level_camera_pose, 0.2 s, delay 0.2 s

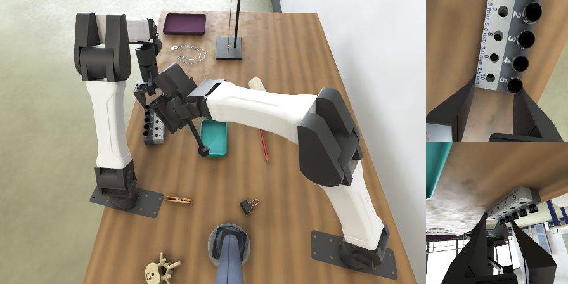R -116 563 422, -50 73 47, -67 2 -74, 40. L -200 614 526, 3 96 -29, -100 0 -10, 60. Camera 1431, 0 84 54, 100 0 0
R471641355450573547433502426040 L450654382503596471400500490060

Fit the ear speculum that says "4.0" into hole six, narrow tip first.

R468641355451571551429502429034 L450654382505596472402500482056
